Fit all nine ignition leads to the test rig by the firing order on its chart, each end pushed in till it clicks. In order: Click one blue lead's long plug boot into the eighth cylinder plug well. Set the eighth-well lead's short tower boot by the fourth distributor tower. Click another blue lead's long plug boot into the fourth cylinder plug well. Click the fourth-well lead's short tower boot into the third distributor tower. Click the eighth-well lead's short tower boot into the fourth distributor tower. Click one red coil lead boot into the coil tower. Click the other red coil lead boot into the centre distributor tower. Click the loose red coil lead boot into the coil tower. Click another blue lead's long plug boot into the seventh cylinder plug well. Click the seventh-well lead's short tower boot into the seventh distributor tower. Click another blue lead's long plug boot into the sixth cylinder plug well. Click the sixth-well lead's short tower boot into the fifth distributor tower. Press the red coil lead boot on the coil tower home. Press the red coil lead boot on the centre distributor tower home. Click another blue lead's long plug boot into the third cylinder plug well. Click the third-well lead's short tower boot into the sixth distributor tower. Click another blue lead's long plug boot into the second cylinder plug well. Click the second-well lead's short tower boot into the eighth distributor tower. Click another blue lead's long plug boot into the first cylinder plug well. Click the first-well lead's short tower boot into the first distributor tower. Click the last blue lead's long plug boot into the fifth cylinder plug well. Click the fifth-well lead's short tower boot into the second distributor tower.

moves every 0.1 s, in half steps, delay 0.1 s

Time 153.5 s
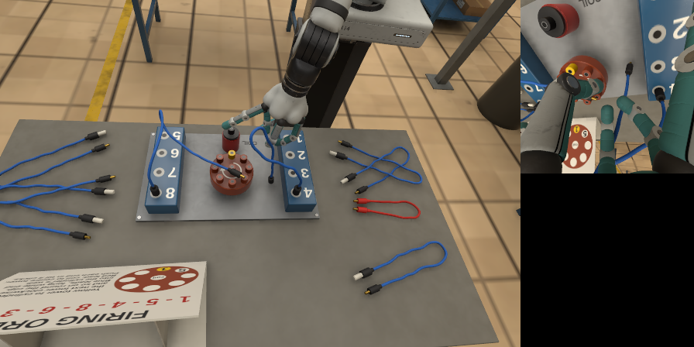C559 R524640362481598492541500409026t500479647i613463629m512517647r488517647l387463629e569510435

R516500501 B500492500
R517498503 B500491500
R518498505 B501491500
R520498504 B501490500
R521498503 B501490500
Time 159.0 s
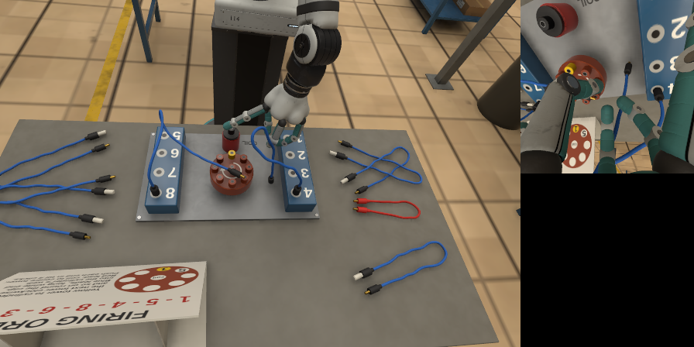C559 R525640362481598492541500409026t500479647i613463629m512517647r488517647l387463629e519504434

R511498504 B501494500
R510500502 B501494500
R510500502 B500495500
R506498504 B500495500
R504496505 B500496500
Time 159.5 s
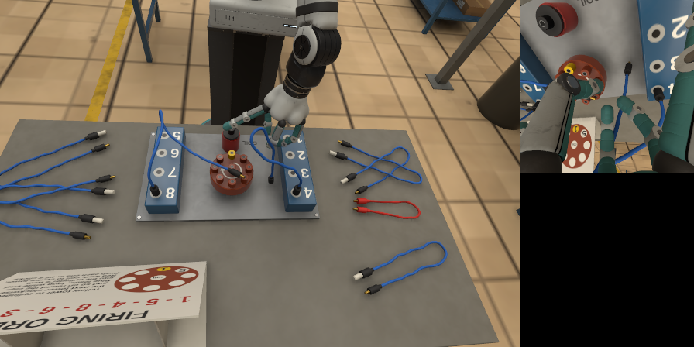C559 R525641362481598492541500409026t500479647i613463629m512517647r488517647l387463629e517504434

R504498503 B500497500
R504498503 B500498500
R503498501 B500498500
R501498502
hold
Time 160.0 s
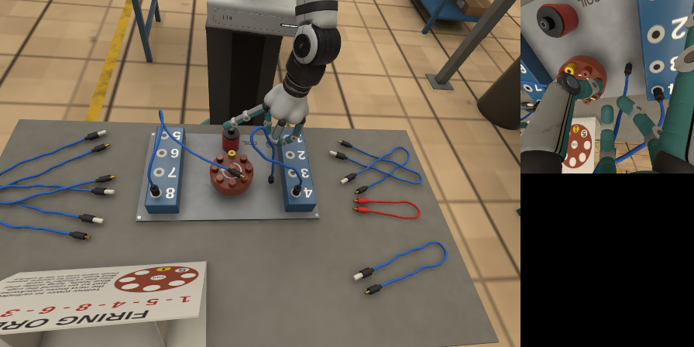C559 R525640362481598492541500409026t500479647i613463629m512517647r488517647l387463629e516505434

hold
R499500503499498503500
R504508507495490512500
R509516513490482520500
R514524515484470526500
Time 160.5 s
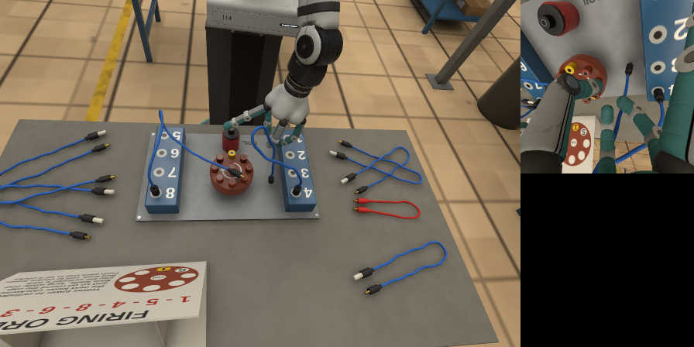C559 R525641362478597490544501410026t500479647i613463629m512517647r488517647l387463629e518505434

R517530512479462526500
R514532506481458520500
R510530502486456516500
R506530499487456511500
R506530495490456507500
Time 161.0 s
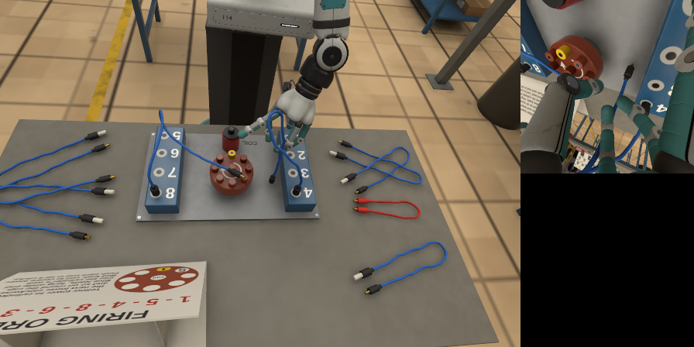C559 R529650363467587463575500434026t500479647i613463629m512517647r488517647l387463629e526508432

R505530491495454503500
R503528488498454501500
R499526489502460499500
R501518493504470498500
R499508498504484498500
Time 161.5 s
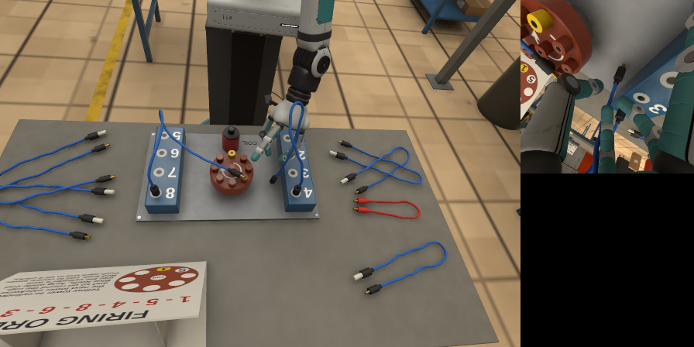C559 R531659360483585451595500468026t500479647i613463629m512517647r488517647l387463629e525511427

hold
hold
hold
hold
hold
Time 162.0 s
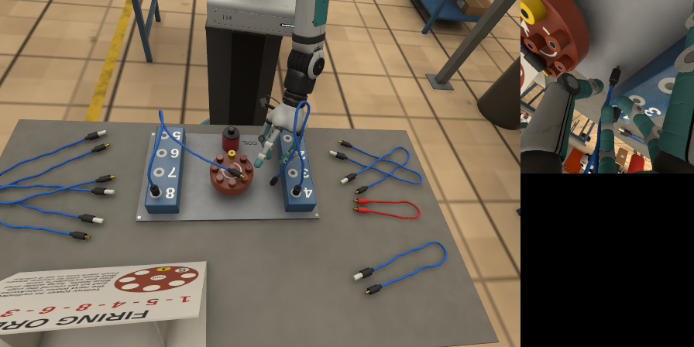C559 R531659360486586451596500472026t500479647i613463629m512517647r488517647l387463629e525511427

R496498500
hold
hold
R498498501
hold
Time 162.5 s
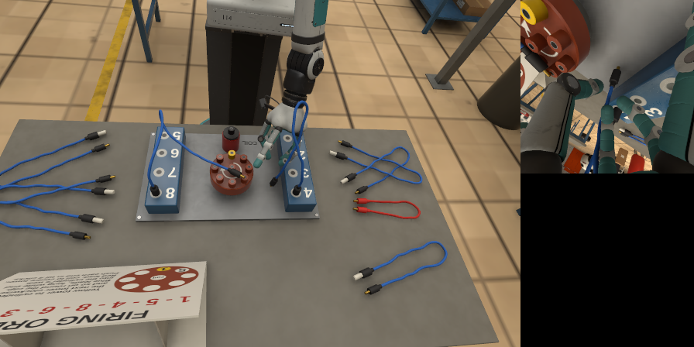C559 R531659360486586451596500472026t500479647i613463629m512517647r488517647l387463629e525511426

R501504497497494504500
R508516489495480513500
R514524482494470519500
R514522478494474519500
R509516478495482513500
